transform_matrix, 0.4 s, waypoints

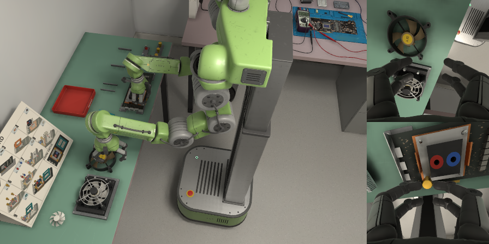R 428 -79 42, -8 1 -100, -13 -99 0, 19, tips 19 -18 131, 18 18 131, -18 17 131, -18 -17 131. L 458 298 114, 0 0 -100, -97 -24 0, 61, tips 18 38 141, 18 -38 140, -18 -39 140, -18 39 140. Base. Camera 43 892 1295, 11 -57 -82, -98 -18 0
right matrix: 0.988 -0.132 -0.078 0.428 -0.131 -0.991 0.011 -0.079 -0.079 0.000 -0.997 0.042; gripper: 0.019; thumb: 0.019 -0.018 0.131; index: 0.018 0.018 0.131; middle: -0.018 0.017 0.131; ring: -0.018 -0.017 0.131
left matrix: 0.240 -0.971 0.000 0.458 -0.971 -0.240 -0.003 0.298 0.002 0.001 -1.000 0.114; gripper: 0.061; thumb: 0.018 0.038 0.141; index: 0.018 -0.038 0.140; middle: -0.018 -0.039 0.140; ring: -0.018 0.039 0.140
base: 0.000 0.000 0.000

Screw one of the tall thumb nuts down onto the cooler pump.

right matrix: 0.956 0.284 -0.070 0.428 0.283 -0.959 -0.020 -0.086 -0.073 -0.001 -0.997 0.042; index: 0.018 0.017 0.131; ring: -0.018 -0.018 0.131
left matrix: 0.240 -0.971 0.000 0.458 -0.971 -0.240 -0.002 0.298 0.002 0.001 -1.000 0.115; thumb: 0.018 0.039 0.140
